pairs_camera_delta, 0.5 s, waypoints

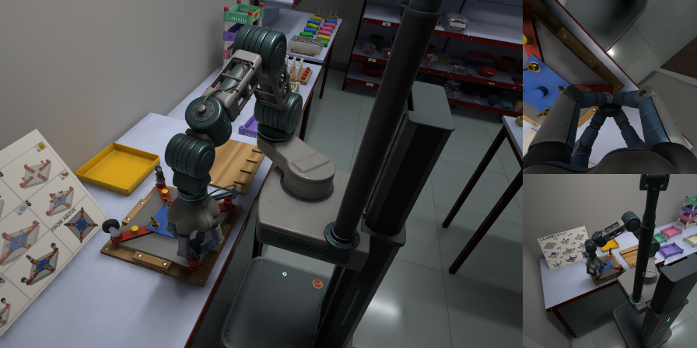R -153 167 802, -9 77 63, -29 59 -75, 20, tips 0 -20 155, 21 0 156, 0 19 157, -19 0 156. Base. Camera 754, 9 -77 -63

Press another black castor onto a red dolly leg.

position x=-2 y=+13 z=+12 rotation rx=-0.1 ry=+0.0 rz=+0.0 grip=-15 thumb thumb_x=+0 thumb_y=+29 thumb_z=-18 index index_x=-47 index_y=+1 index_z=-40 middle middle_x=+1 middle_y=-47 middle_z=-41 ring ring_x=+46 ring_y=+1 ring_z=-40 | base forward=+0 left=+0 turn_left=+0.0
